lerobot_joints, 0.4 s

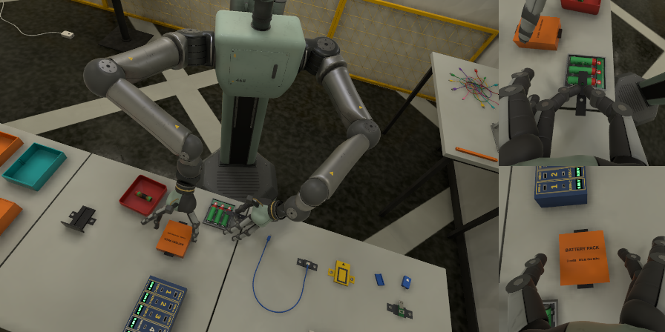R joints 110 39 -125 111 -63 -33 -92, 629 -266 66, 59 -21 -78, -34 -94 0, 114, tips 0 -66 145, 23 101 131, 0 65 147, -23 100 131. L joints 83 20 -87 70 -63 32 127, 574 -60 78, -23 -68 -70, -95 32 1, 3, tips 0 12 145, 23 -78 145, 0 -9 147, -23 -78 145. Torso joints 670. Base. Camera 975 -137 969, -56 11 -82, 5 99 11
{"right_j1.pos": 109.5, "right_j2.pos": 39.0, "right_j3.pos": -124.5, "right_j4.pos": 111.2, "right_j5.pos": -63.3, "right_j6.pos": -32.7, "right_j7.pos": -91.5, "right_grip.pos": 90, "right_thumb_x.pos": 0.0, "right_thumb_y.pos": -66.4, "right_thumb_z.pos": 145.2, "right_index_x.pos": 23.0, "right_index_y.pos": 100.6, "right_index_z.pos": 130.9, "right_middle_x.pos": 0.0, "right_middle_y.pos": 64.8, "right_middle_z.pos": 146.7, "right_ring_x.pos": -23.0, "right_ring_y.pos": 100.1, "right_ring_z.pos": 131.4, "left_j1.pos": 82.7, "left_j2.pos": 19.9, "left_j3.pos": -86.7, "left_j4.pos": 70.0, "left_j5.pos": -62.6, "left_j6.pos": 32.0, "left_j7.pos": 127.3, "left_grip.pos": 2, "left_thumb_x.pos": 0.0, "left_thumb_y.pos": 11.7, "left_thumb_z.pos": 145.2, "left_index_x.pos": 23.0, "left_index_y.pos": -77.7, "left_index_z.pos": 144.7, "left_middle_x.pos": 0.0, "left_middle_y.pos": -9.1, "left_middle_z.pos": 146.8, "left_ring_x.pos": -23.0, "left_ring_y.pos": -77.9, "left_ring_z.pos": 144.9, "t1.pos": 670.1, "forward.pos": 0.0, "left.pos": 0.0, "turn_left.pos": 0.0}

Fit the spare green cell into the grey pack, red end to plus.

{"right_j1.pos": 107.5, "right_j2.pos": 39.0, "right_j3.pos": -125.5, "right_j4.pos": 110.4, "right_j5.pos": -60.9, "right_j6.pos": -35.6, "right_j7.pos": -92.7, "right_grip.pos": 91, "right_thumb_x.pos": 0.0, "right_thumb_y.pos": -66.7, "right_thumb_z.pos": 144.8, "right_index_x.pos": 23.0, "right_index_y.pos": 102.4, "right_index_z.pos": 129.1, "right_middle_x.pos": 0.0, "right_middle_y.pos": 64.8, "right_middle_z.pos": 146.5, "right_ring_x.pos": -23.0, "right_ring_y.pos": 103.2, "right_ring_z.pos": 128.4, "left_j1.pos": 80.8, "left_j2.pos": 15.5, "left_j3.pos": -84.5, "left_j4.pos": 71.5, "left_j5.pos": -61.1, "left_j6.pos": 26.9, "left_j7.pos": 131.8, "left_grip.pos": 0, "left_thumb_x.pos": 0.0, "left_thumb_y.pos": 4.5, "left_thumb_z.pos": 142.2, "left_index_x.pos": 23.0, "left_index_y.pos": -77.8, "left_index_z.pos": 144.6, "left_middle_x.pos": 0.0, "left_middle_y.pos": 3.7, "left_middle_z.pos": 141.4, "left_ring_x.pos": -23.0, "left_ring_y.pos": -77.8, "left_ring_z.pos": 145.0, "t1.pos": 670.1, "forward.pos": 0.0, "left.pos": 0.0, "turn_left.pos": 0.0}
